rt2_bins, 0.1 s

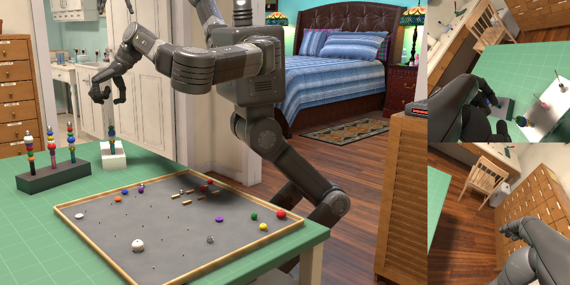R 417 -371 478, 0 0 -100, 100 0 0, 96, tips 15 -12 123, 21 106 124, 4 106 125, -13 107 122, -28 104 102. L 476 111 193, 0 1 -100, -97 24 0, 15, tips 17 -26 107, 17 -68 107, 6 -43 74, -10 -40 66, -21 -39 60. Base. Camera 479 1350 423, -24 -93 -28, -97 26 -1

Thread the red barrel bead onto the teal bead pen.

0 128 128 128 128 128 128 0 128 128 128 128 128 128 128 128 128 128 128 128 128 128 128 128 128 128 128 128 128 200 129 133 134 127 122 135 128 128 128 128 128 128 128 128 128 128 128 128
